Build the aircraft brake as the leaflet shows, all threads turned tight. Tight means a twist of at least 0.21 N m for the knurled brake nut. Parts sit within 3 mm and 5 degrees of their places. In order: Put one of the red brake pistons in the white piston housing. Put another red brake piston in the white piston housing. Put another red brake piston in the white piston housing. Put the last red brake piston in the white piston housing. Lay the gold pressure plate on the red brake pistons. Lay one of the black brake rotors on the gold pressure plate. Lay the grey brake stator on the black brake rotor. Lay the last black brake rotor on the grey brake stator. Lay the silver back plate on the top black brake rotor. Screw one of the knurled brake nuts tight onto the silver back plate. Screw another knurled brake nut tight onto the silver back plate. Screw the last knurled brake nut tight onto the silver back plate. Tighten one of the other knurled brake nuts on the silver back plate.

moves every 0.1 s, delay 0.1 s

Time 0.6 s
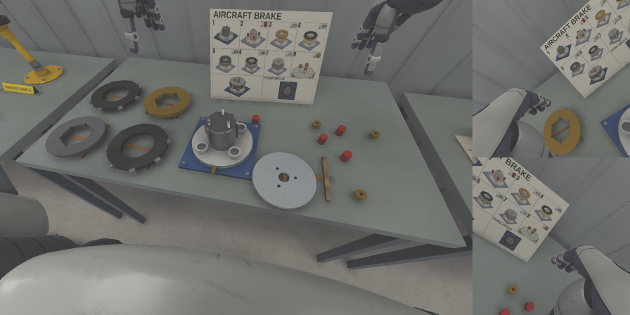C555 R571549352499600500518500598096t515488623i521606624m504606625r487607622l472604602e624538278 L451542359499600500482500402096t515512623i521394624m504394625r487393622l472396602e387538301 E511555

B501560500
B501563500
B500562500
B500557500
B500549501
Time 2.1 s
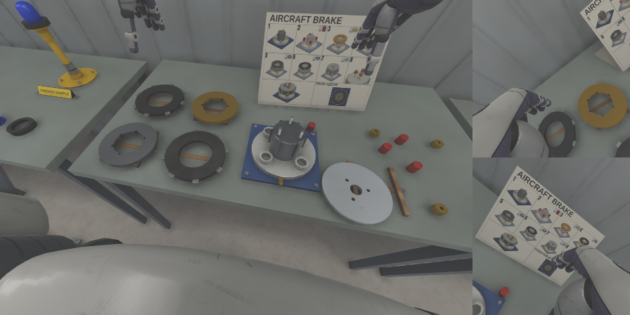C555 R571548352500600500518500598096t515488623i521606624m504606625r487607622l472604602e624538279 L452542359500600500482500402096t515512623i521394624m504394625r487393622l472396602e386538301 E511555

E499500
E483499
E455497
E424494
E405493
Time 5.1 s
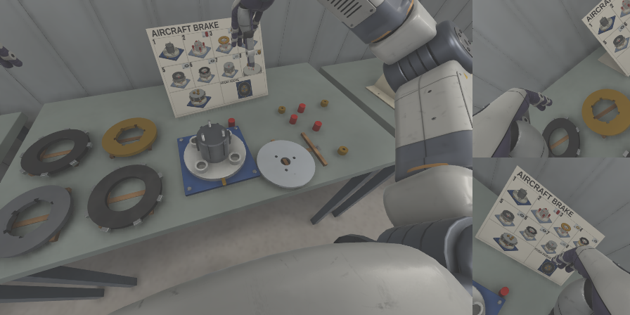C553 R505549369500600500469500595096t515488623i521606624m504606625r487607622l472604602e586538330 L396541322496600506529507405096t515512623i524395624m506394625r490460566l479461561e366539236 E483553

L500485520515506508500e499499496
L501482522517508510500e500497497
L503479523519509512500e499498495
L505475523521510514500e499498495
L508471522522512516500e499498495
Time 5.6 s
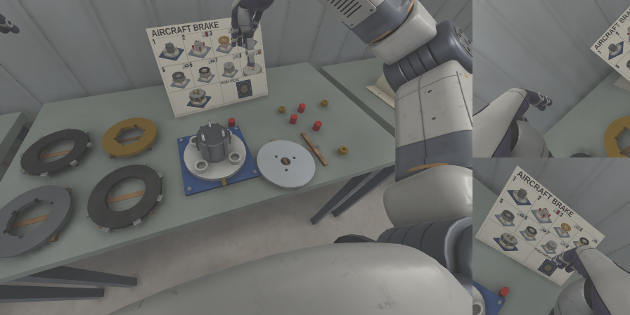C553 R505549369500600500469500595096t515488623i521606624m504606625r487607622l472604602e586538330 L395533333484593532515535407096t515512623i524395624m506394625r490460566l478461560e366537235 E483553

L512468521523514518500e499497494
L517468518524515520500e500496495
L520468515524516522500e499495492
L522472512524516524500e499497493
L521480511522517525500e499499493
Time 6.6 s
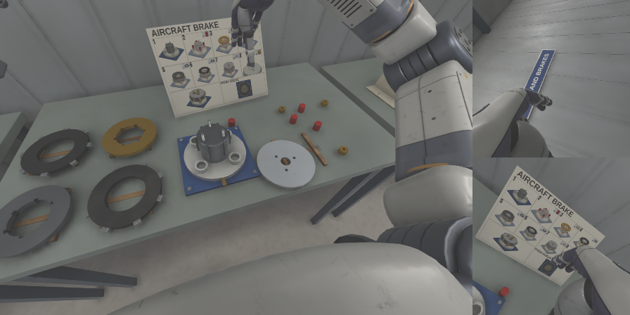C553 R505549369500600500469500595096t515488623i521606624m504606625r487607622l472604602e586538329 L413512350474526593431562463096t515512623i524395624m506394625r490460566l478461560e365535229 E483553

L533535487510525532500e499499492
L532535482512526536500e500498494
L531523478518526542500e501495497
L527514477523525548500e501493498
L523509475527525550500e502491500
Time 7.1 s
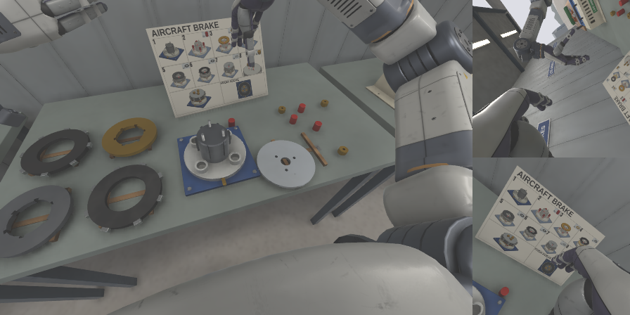C553 R505549369500600500469500595096t515488623i521606624m504606625r487607622l472604602e586538330 L430525344508499600401512508096t515512623i524395624m506394625r490460566l478461560e365535225 E483553

L517514474527526550500e502491500
L510520475525527549500e502490500
L502526476522526546500e502491500
L495529477519526544500e502492500
L488530478515525541500e502492500
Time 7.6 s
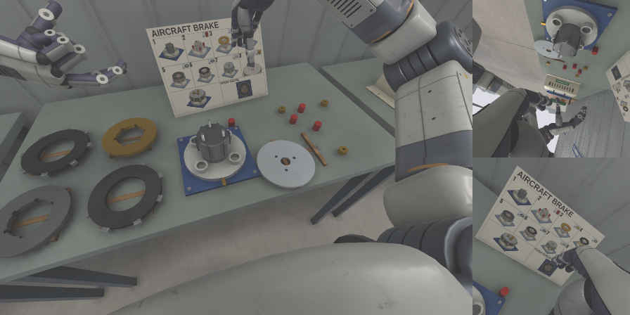C553 R505549369500600500469500595096t515488623i521606624m504606625r487607622l472604602e586538330 L439532331558486580438429533096t515512623i524395624m506394625r490460566l478461560e366531225 E483553

L481530479511524540500
L476527481508522536500
L472525482506520534500
L470521483503519531500
L470517484501517527500
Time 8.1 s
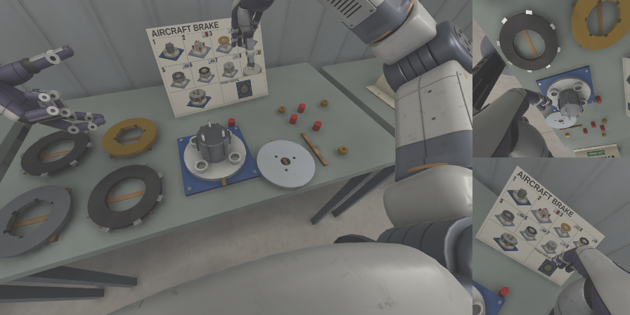C553 R505549369500600500469500595096t515488623i521606624m504606625r487607622l472604602e586538330 L430548319583521551507404527096t515512623i524395624m506394625r490460566l478461560e366528225 E483553

L471514486499514524500
L473511487498512521500
L475508489498510518500
L479505491498508514500
L484503492498506511500
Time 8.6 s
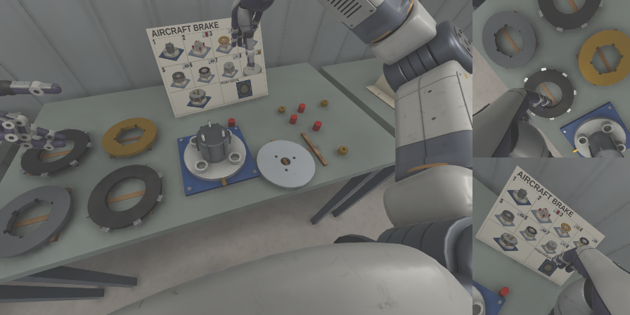C553 R505549369500600500469500595096t515488623i521606624m504606625r487607622l472604602e586538330 L416556311578554531550416521096t515512623i524395624m506394625r490460566l478461560e367526225 E483553

L489502494498504508500
L493501496498503505500
hold
hold
hold
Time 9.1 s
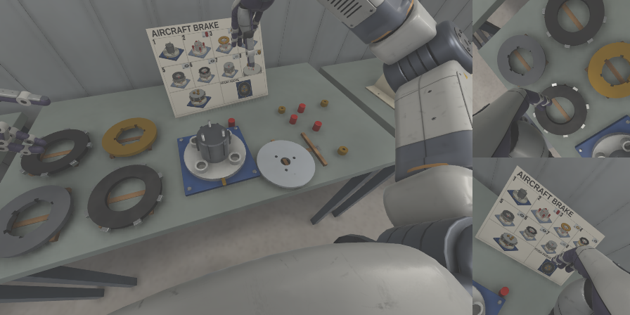C553 R505549369500600500469500595096t515488623i521606624m504606625r487607622l472604602e586538330 L410557308573564523561424520096t515512623i524395624m506394625r490460566l478461560e367525225 E483553

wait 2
Ri499500500m500496500
Ri497500500m500476497r500484501l500495502
Ri496500500m501449480r500456492l502471507
Ri495500500m502444456r502437465l506442492
Rm502464456r503451448l507441464
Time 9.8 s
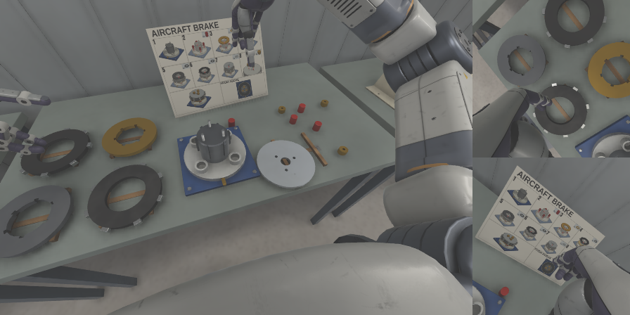C553 R505549369500600500469500595083t515488623i518605624m505568615r487576620l473587608e586538330 L410557308573564523561424520096t515512623i524395624m506394625r490460566l478461560e367525225 E483553

Rm501486472r502477456l505465455
Rl501492466
Rm500499495r500500495l500501485
Rr500500498
Rr500500498
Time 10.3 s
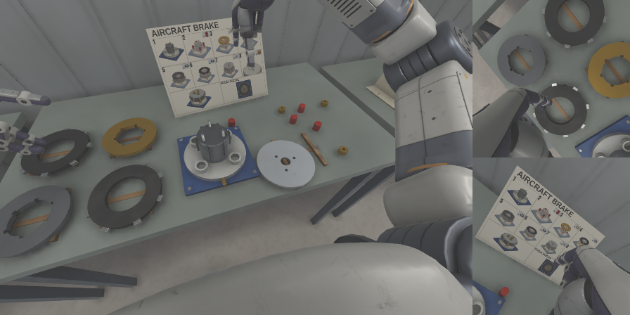C553 R505549369500600500469500595072t515488623i515605624m506543577r490540570l478539561e586538330 L410557308573564523561423520096t515512623i524395624m506394625r490460566l478461560e367525225 E483553

hold
R501500503502499500500r500500498l500500499
R502499506504498499500
R503498511507496498500
R503497515510494497500
R505496520514492495500
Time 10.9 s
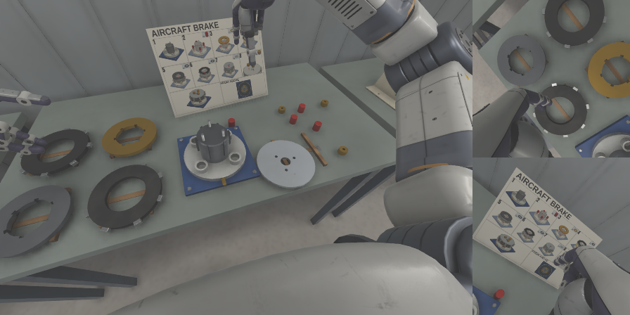C553 R506549371501600505466496594072t515488623i515605624m506544575r490540567l478539559e586539329 L410557308573564523561423520096t515512623i524395624m506394625r490460566l478461560e367525225 E483553

R507494523518490494500
R510491526521489492500
R512488529524488489500
R513485531527487485500
R514482531530486481500
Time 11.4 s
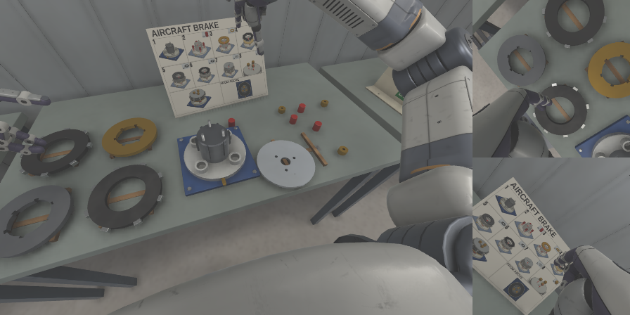C553 R510545384509593536449474582072t515488623i515605624m506544575r490540567l478539559e591540327 L410557308573564523561423520096t515512623i524395624m506394625r490460566l478461560e367525225 E483553

R515478529532485477500
R516474527535484473500
R516471523538485469500
R515469517541485464500
R512468510542487459500
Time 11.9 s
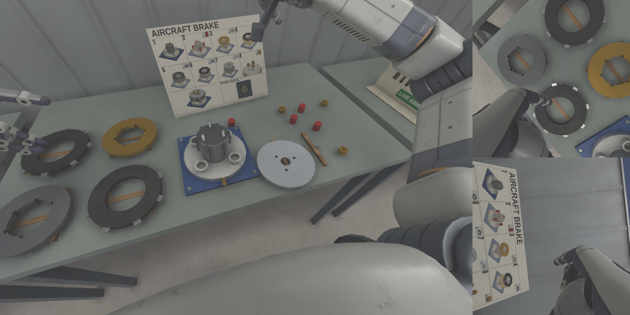C553 R517532400524552582419464546072t515488623i515605624m506544575r490540567l478539559e599542323 L410557308573564523561423520096t515512623i524395624m506394625r490460566l478461560e367525225 E483553

R508469502544488456500
R502472494545489452500
R497477485547490449500
R490480475549490447500
R483480466552490447500
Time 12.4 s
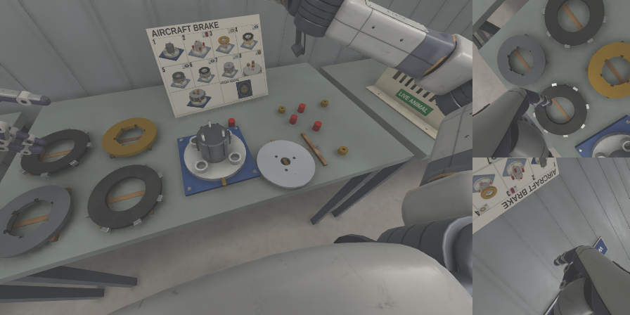C553 R520514400510464593402514516072t515488623i515605624m506544575r490540567l478539559e610544316 L410557308573564523561423520096t515512623i524395624m506394625r490460566l478461560e367525225 E483553

R476480458553489449500
R474486455552488450500
R476499455551488450500
R481516459549489449500
R489532465546490448500
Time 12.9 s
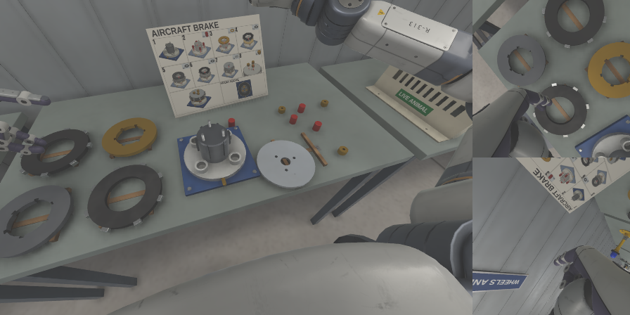C553 R507506378443424531435565540072t515488623i515605624m506544575r490540567l478539559e617542309 L410557308573564523561423520096t515512623i524395624m506394625r490460566l478461560e367525225 E483553

R499543473543491448500
R511552483540492448500
R522557492536493449500
R533558500532493448500
R542555505527494450500
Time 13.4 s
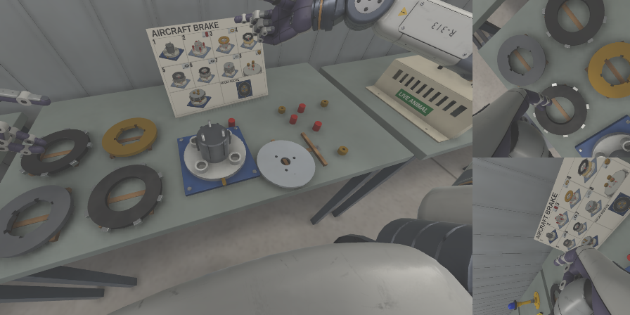C553 R507530365402494483483555582072t515488623i515605624m506544575r490540567l478539559e622539302 L410557308573564523561423520096t515512623i524395624m506394625r490460566l478461560e367525225 E483553

R551550509523496452500e507498489
R557544511519497454500e507498489
R561536512515498456500e506497490
R563529511511499459500e505497491
R562522509508500462500
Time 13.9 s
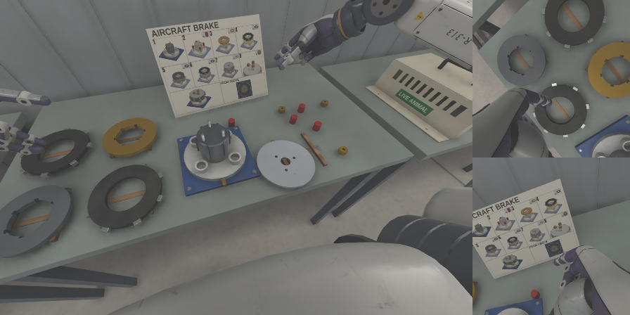C553 R533557369430571489508522597072t515488623i515605624m506544575r490540567l478539559e625539297 L410557308573564523561423520096t515512623i524395624m506394625r490460566l478461560e367525225 E483553

R559516507506501466500
R554511505504502470500
R548507503502503475500
R541503501501503478500
R534501500501503482500
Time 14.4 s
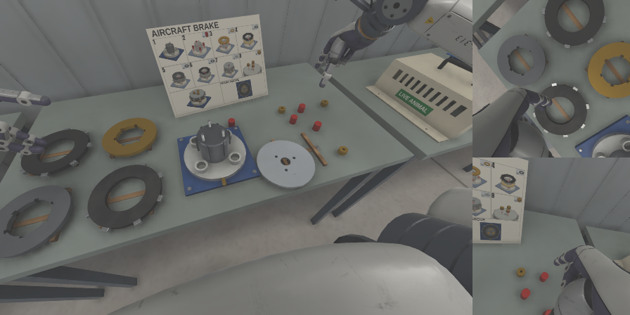C553 R563566373478598499517505598072t515488623i515605624m506544575r490540567l478539559e628540293 L410557308573564523561423520096t515512623i524395624m506394625r490460566l478461560e367525225 E483553

R526500499500502486500
R519499499500501491500
R511499499500501494500
R505500500e500495498
Re500496499 Le501497498
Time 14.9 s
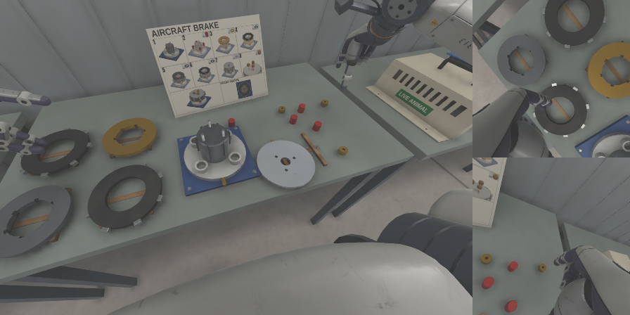C553 R576566373499600500521500598072t515488623i515605624m506544575r490540567l478539559e629541292 L410557308573564523561423520096t515512623i524395624m506394625r490460566l478461560e367525225 E483553

hold
hold
hold
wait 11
R500498500t500502501i500496501
Rt500512502i500483502
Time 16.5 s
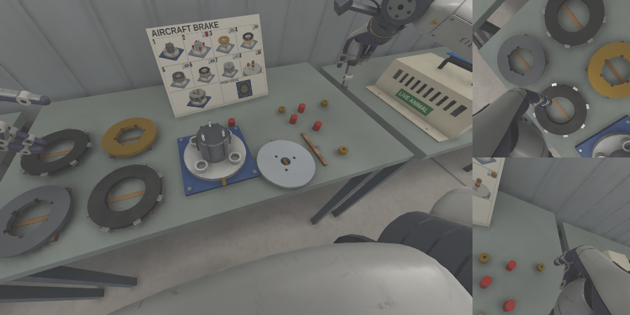C553 R576566373500600500521500598072t515488623i515605624m506544575r490540567l478539559e629539292 L410557308573564523561423520096t515512623i524395624m506394625r490460566l478461560e367524224 E483553

R500510500t500512501i500483501
R500526500t500513501i500487501
R501542500i500489500
R500549500i500495500
R500553500t500502498
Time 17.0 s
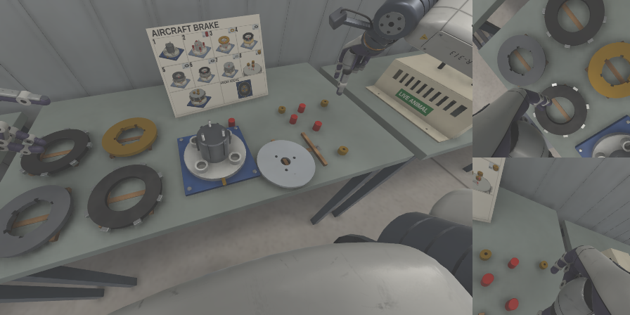C553 R576574373500600500521500598046t515503626i515586626m506544575r490540567l478539559e629542291 L410557308573564523561423520096t515512623i524395624m506394625r490460566l478461560e368524224 E483553

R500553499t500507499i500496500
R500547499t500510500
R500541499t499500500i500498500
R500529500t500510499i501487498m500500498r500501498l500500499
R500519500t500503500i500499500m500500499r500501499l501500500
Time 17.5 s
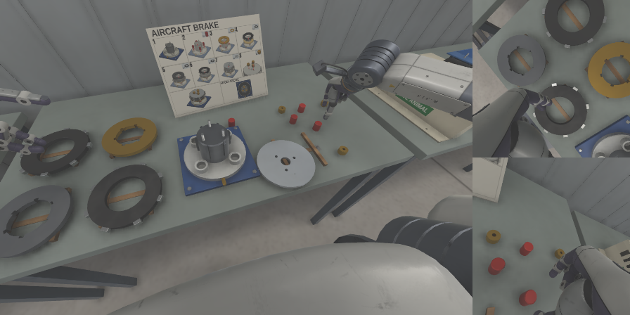C553 R576598373500600500521500598035t515511625i515579626m506544575r490540567l478539559e631547289 L410557308573564523561424520096t515512623i524395624m506394625r490460566l478461560e367524224 E483553

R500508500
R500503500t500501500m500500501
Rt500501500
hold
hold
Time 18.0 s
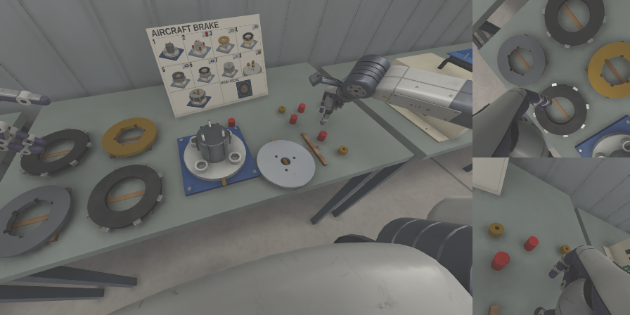C553 R576603373500600500521500598030t515515624i515578626m506544574r490541566l479539559e631548290 L410557308573564523561423520096t515512623i524395624m506394625r490460566l478461560e368524224 E483553

R500496499
R500494497
R501494487
R501497477
R502499470
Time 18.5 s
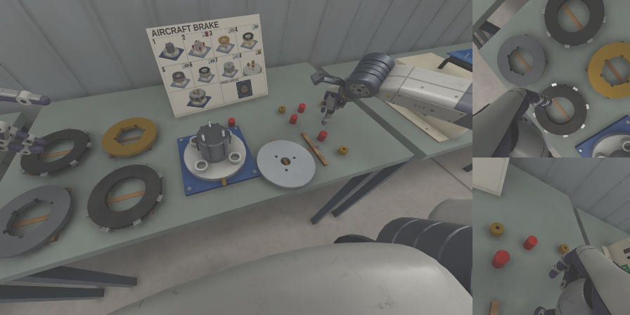C553 R577601370500600500521500598030t515515624i515578626m506544574r490541566l479539559e631548288 L410557308573564523561423520096t515512623i524395624m506394625r490460566l478461560e368524224 E483553

R502501470
R501504480
R500506490
R500506498
hold
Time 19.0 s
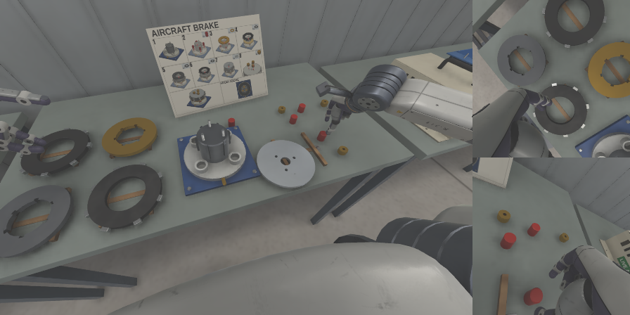C553 R577602360500600501521499598030t515515624i515578626m506544574r490541566l479539559e635553280 L410557308573564523561423520096t515512623i524395624m506394625r490460566l478461560e367524224 E483553

hold
hold
R500503500t500505500i500495500
R500508500
R500515500t500505500i500495500
R500519500t500504500i500494500
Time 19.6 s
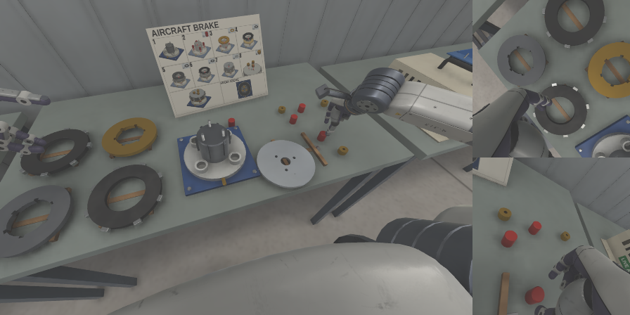C553 R578604360500600500521500598026t515519624i515575626m506544574r490541566l479539559e635553280 L410557308573564523561423520096t515512623i524395624m506394625r490460566l478461560e368524224 E483553

R500518499499500500500t500504500i500494500
R500513499t500504500i500494500
R500507500t500504500i500494500
Rt500504500i500494500
Rt500505500i500494500
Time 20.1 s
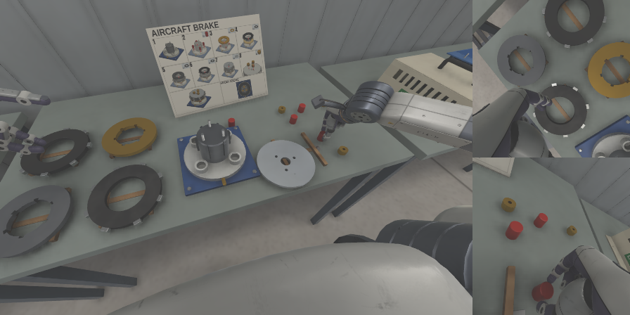C553 R578611360500600499521501598016t515524625i516567626m506544574r490541566l479539559e635553280 L410557308573564523561424520096t515512623i524395624m506394625r490460566l478461560e368524224 E483553

Rt500505500i500493500
Rt500508498i501491497
Rt502524492i504476490m500500497r500500498l500500498
Rt504538483i507464480r500500497
Rt505542480i508462478m500500497l500500497
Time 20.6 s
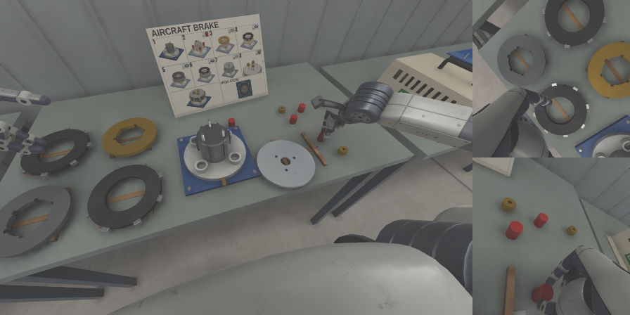C553 R578611360500600499521501598011t515527625i516562625m506544574r490541566l479539559e635553281 L410557308573564523561423520096t515512623i524395624m506394625r490460566l478461560e368524224 E483553

Rt505542479i508461477m500500497r500500497
Rm500500497r500500497l501501498
Ri508460477m500500497l501501498
R499497500t505540480m500500497r500500497l501501498
R497492499
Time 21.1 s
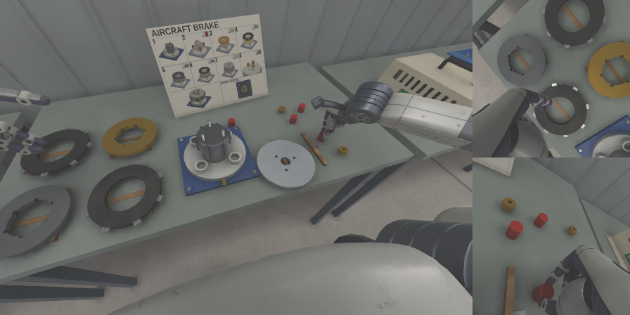C553 R578611360500600499521501598009t515529624i515563625m506544569r490540561l479540555e635553280 L410557308573564523561423520096t515512623i524395624m506394625r490460566l478461560e368524224 E483553

R489486496m500500497r500501497l500500498
R476480491
R464475487m500500497r500501497l500500498
R456471484
R453472482500500500500e484478532
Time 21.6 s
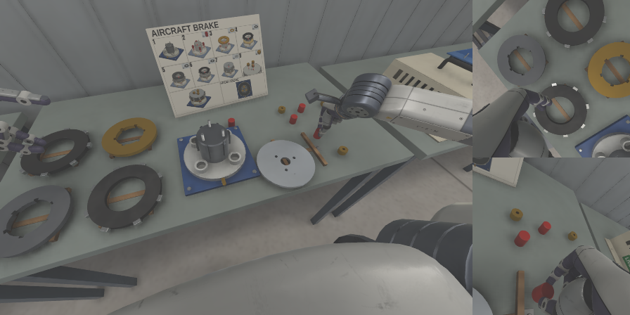C553 R569604357500600500521500598009t515530624i516563625m506544565r490541558l479540552e633551285 L410557308573564523561424520096t515512623i524395624m506394625r490460566l478461560e367524224 E483553

R450475481m500501498r499501499l500501499e478472537
R448479481
R447485480
R446491480
R445496479
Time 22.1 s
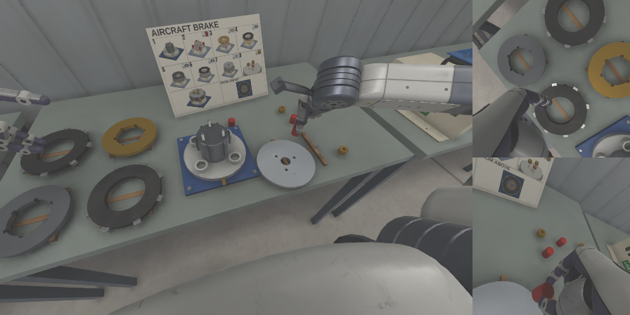C553 R545592347500600500521500598009t515530624i516563625m506545562r490542556l478541551e621538303 L410557308573564523561424520096t515512623i524395624m506394625r490460566l478461560e368524224 E483553

R444499480e445473543
R444500479e440475539
R444500479e436478535
R444500479e434484530
R449502481e437489524
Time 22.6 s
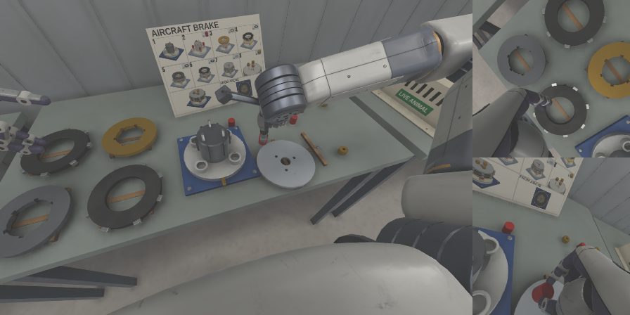C553 R518592337500600500521500598009t515530624i516563625m506545562r490542556l478541551e594526322 L410557308573564523561424520096t515512623i524395624m506394625r490460566l478461560e368524224 E483553

R457507484e446495517
R471511489
R486514495
R497512499
hold
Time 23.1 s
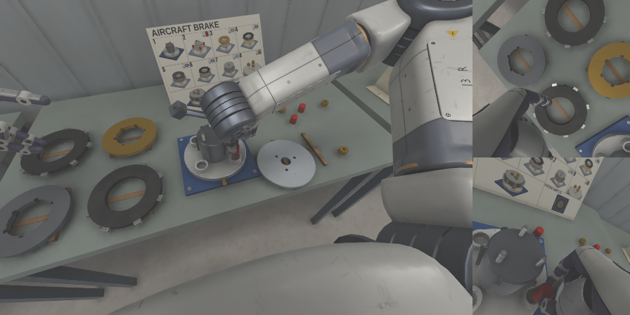C553 R500595330500600500521500598009t515530624i516563625m506545562r490542556l478541551e571524330 L410557308573564523561423520096t515512623i524395624m506394625r490460566l478461560e368524224 E483553

R501502500
hold
hold
hold
R500501501
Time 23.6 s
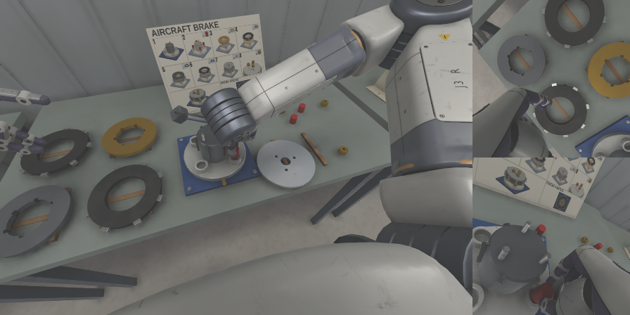C553 R500597330500600500521500598009t515530624i516563625m506545562r490542556l478541551e570525331 L410557308573564523561423520096t515512623i524395624m506394625r490460566l478461560e368524224 E483553

R500502502
R500503502
R501505501
R501506500
R500506500t506539480r500501500
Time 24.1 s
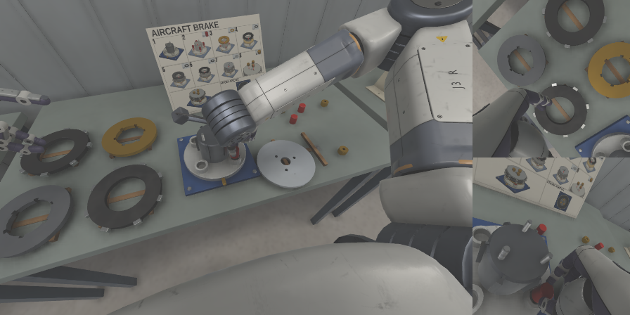C553 R501599330500600500521500598009t515530624i516563625m506545562r490542556l478541551e570525331 L410557308573564523561423520096t515512623i524395624m506394625r490460566l478461560e368524224 E483553

R500505500
R500505500
R500506500
R500506500
R500506500
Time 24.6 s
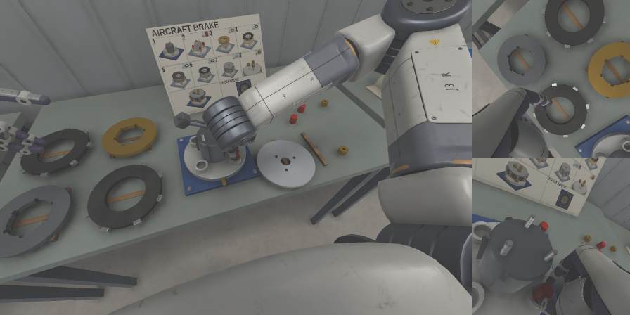C553 R501601330500600500521500598009t515530624i516563625m506545562r490543556l478541551e570527331 L410557308573564523561423520096t515512623i524395624m506394625r490460566l478461560e368524224 E483553

R500506499
R499506499
R499505500
R500505500
R500506500
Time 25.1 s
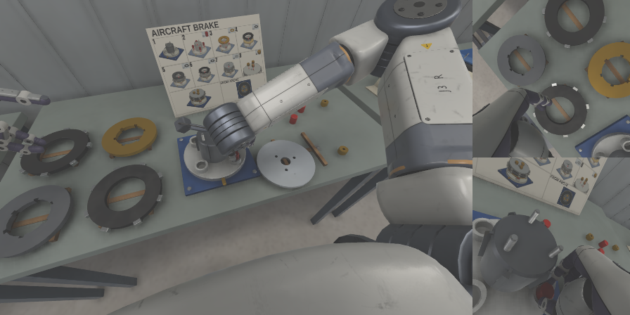C553 R500604330500600500521500598009t515530624i516563625m506545562r490543556l478541551e569529332 L410557308573564523561424520096t515512623i524395624m506394625r490460566l478461560e368524224 E483553

R500508500
R500510500
R500512500
R500513500
R501514500
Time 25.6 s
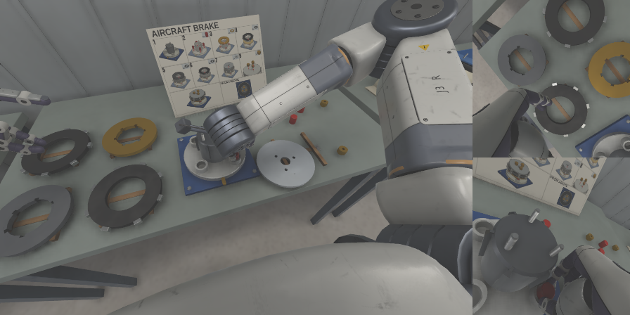C553 R500604331499600501521499598009t515530623i515563625m506545562r490543556l478541551e569529333 L410557308573564523561423520096t515512623i524395624m506394625r490460566l478461560e367524225 E483553

R500501502499500500500
hold
hold
R500502500
hold
